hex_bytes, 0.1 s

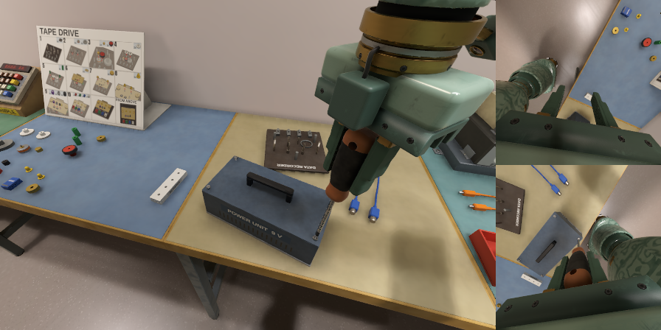R 115 173 174, -1 100 0, 46 1 -89, 33. L -361 130 235, 1 100 -1, 0 1 100, 50. Base. Head 0 43. Camera 1253, 0 68 73, 100 0 0

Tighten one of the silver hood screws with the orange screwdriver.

7F67F67FF7F7817575FFF8008008008008008008AF800800800800800
